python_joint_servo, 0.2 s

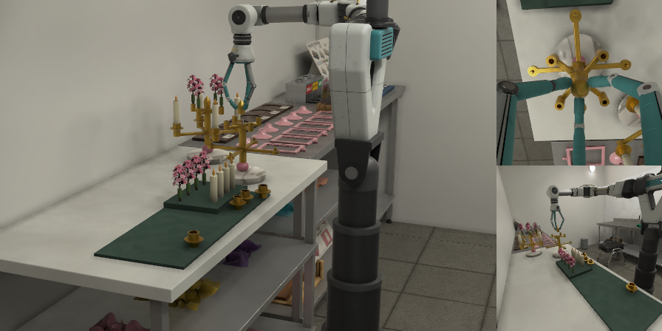R joints 107 70 -110 75 -83 87 -145, 535 -500 253, 0 1 -100, 86 -51 0, 23, tips 0 -17 199, 17 10 199, -15 8 199. Torso joints 487. Base. Camera -466 1800 728, 38 -89 -26, -92 -39 0
arm.servo_j([1.867, 1.218, -1.927, 1.307, -1.452, 1.514, -2.539])
arm.gripper.move(0.023)
arm.move_thumb(0.000, -0.017, 0.199)
arm.move_index(0.017, 0.010, 0.199)
arm.move_middle(-0.015, 0.008, 0.199)
torso.move(0.487)
base.move(0.000, 0.000, 0.000)

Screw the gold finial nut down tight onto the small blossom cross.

arm.servo_j([1.867, 1.220, -1.946, 1.284, -1.451, 1.497, -2.574])
arm.gripper.move(0.007)
arm.move_thumb(0.000, -0.010, 0.197)
arm.move_index(0.007, 0.004, 0.196)
arm.move_middle(-0.005, 0.002, 0.196)
torso.move(0.485)
